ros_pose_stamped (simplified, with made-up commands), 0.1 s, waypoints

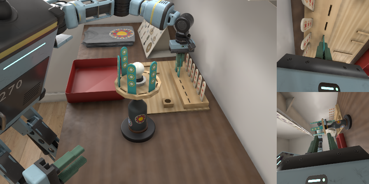R 434 -174 230, 28 96 -1, 0 -1 -100, 30. L 526 551 107, 0 0 -100, -89 -46 0, 3. Base. Camera 697 -452 695, -29 74 -61, 93 36 -1
right_pose: {position: {x: 0.4342, y: -0.1744, z: 0.2295}, orientation: {x: -0.703, y: 0.099, z: -0.101, w: 0.697}}
right_gripper: {position: 0.0299}
left_pose: {position: {x: 0.5257, y: 0.5513, z: 0.1070}, orientation: {x: 0.855, y: -0.519, z: 0.000, w: 0.001}}
left_gripper: {position: 0.0032}
base: {forward: 0.0000, left: 0.0000, turn_left: 0.000}

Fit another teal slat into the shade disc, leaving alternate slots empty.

right_pose: {position: {x: 0.4339, y: -0.1747, z: 0.2294}, orientation: {x: -0.703, y: 0.097, z: -0.103, w: 0.697}}
left_pose: {position: {x: 0.5244, y: 0.5456, z: 0.1547}, orientation: {x: 0.855, y: -0.519, z: 0.000, w: 0.001}}
left_gripper: {position: 0.0003}
base: {forward: 0.0002, left: -0.0005, turn_left: -0.001}
